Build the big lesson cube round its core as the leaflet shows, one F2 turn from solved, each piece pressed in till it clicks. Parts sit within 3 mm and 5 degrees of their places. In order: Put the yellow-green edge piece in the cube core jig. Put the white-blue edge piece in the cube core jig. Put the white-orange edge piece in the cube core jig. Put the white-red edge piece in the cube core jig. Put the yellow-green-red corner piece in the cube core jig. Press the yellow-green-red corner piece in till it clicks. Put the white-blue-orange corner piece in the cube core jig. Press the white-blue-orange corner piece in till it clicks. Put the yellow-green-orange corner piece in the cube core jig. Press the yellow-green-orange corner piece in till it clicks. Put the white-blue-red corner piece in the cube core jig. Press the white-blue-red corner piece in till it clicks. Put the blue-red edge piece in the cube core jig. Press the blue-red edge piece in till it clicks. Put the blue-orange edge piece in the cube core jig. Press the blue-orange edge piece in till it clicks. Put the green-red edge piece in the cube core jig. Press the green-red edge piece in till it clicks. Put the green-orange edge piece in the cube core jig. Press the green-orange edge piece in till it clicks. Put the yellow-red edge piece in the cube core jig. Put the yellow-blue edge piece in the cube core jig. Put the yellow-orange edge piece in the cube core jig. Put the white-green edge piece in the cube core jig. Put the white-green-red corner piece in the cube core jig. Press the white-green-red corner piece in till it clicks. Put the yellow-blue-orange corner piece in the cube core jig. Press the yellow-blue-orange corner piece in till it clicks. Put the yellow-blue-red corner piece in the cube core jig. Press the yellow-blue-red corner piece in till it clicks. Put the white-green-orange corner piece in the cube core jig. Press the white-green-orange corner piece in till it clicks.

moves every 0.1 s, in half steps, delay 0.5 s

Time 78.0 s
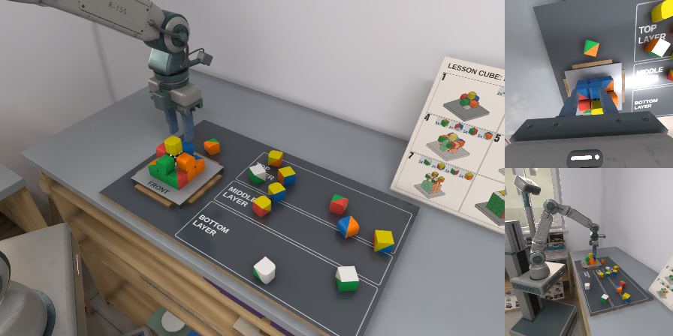C540 R460618417500600500580500440038e416518352

R609508438499514499500
R609508438500514497500
R609508438501516499500
R611510437500516500500
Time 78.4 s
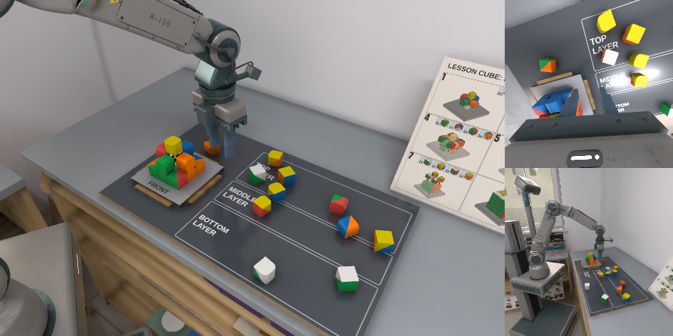C540 R487619403499600500571500429038e425520352

R611512437499516499500
R609514438499516499500e571548502
R609516438500516500500e574554499
R605520442501516499500
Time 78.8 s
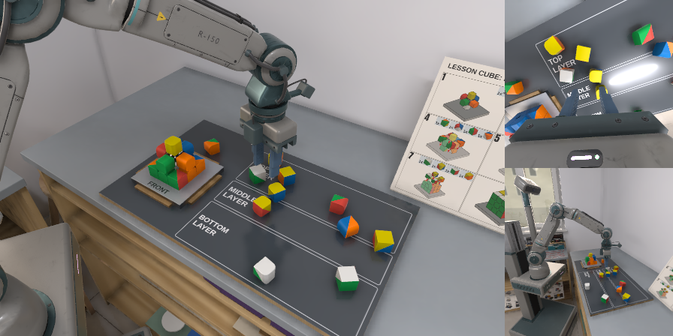C540 R510620390500600500563500422038e437525353

R585522450500516497500
R560522465499516499500
R530514483500510500500
R511506495
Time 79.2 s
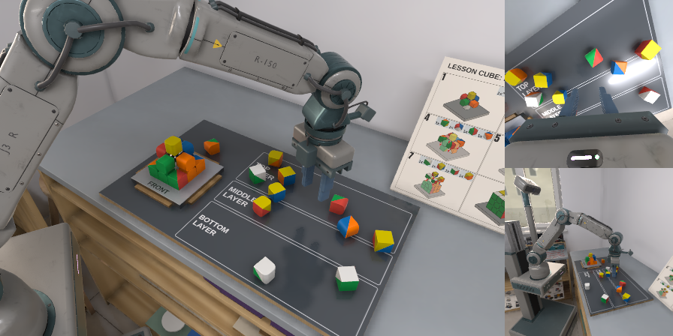C540 R531622379500600500554500416038e452534353

hold
hold
hold
hold
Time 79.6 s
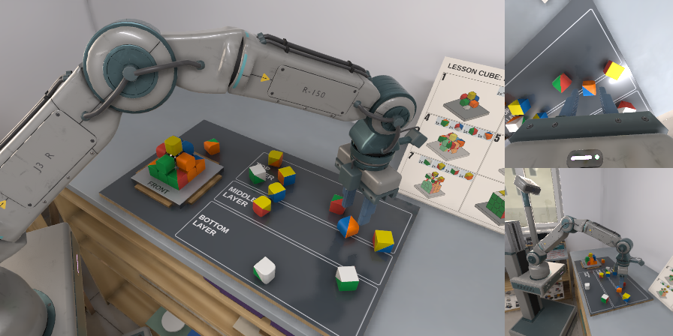C540 R549627369500600500544500410038e466545351

R500504503
R501510504
R503516506
R503520506
R501530504
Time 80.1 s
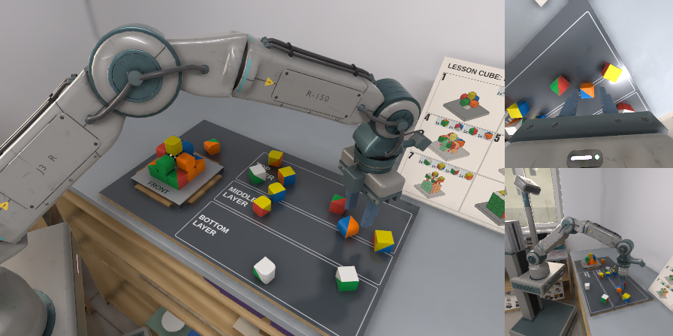C540 R551628368500600500542500409038e467546351

R500538503
R500530500
R500518500
hold
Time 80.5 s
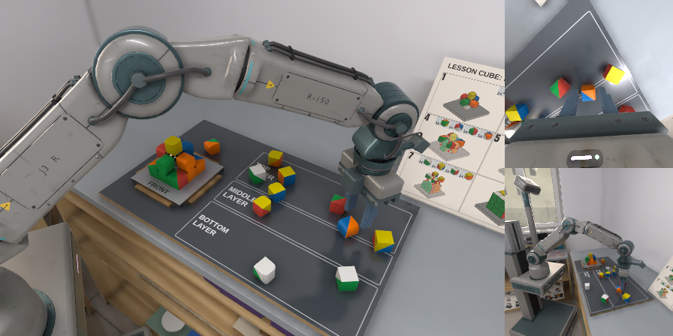C540 R551630369500600500542500409038e468547352

hold
R500500500500500500462
hold
hold
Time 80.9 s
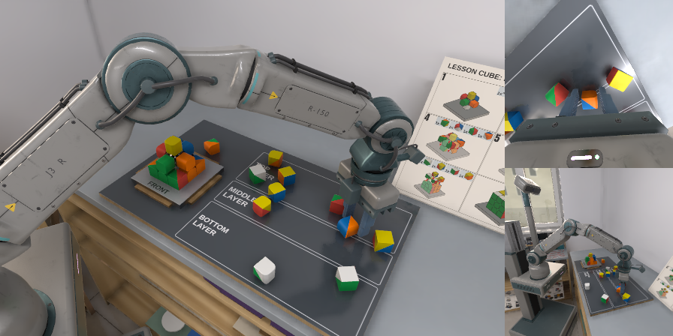C540 R551636369500600500542500409038e469550353

hold
hold
hold
R499476499
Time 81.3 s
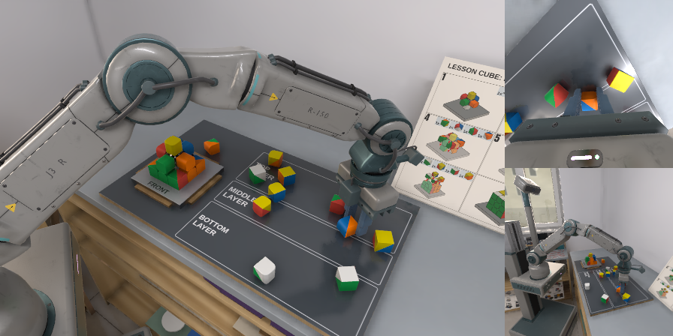C540 R551637369500600500542500409028e470550353

R496454501500504500500
R470450515500518500500
R442462532500534500500
R414468548500542500500
R398470555500542500500
R389474560500540500500
R386478560501538501500
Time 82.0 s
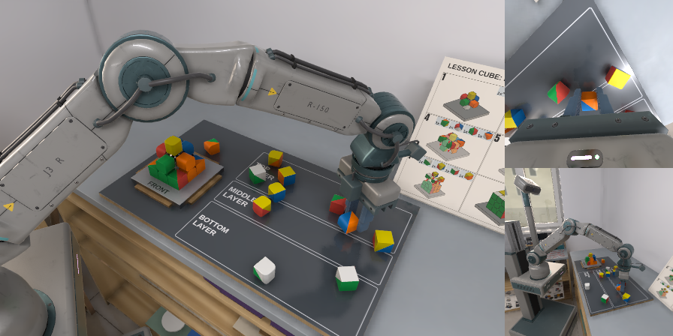C540 R551632369500600500541500409028e468548352

R388480559501538501500
R388480559501538501500e415464512
R386482560499538501500
R385484559499538501500
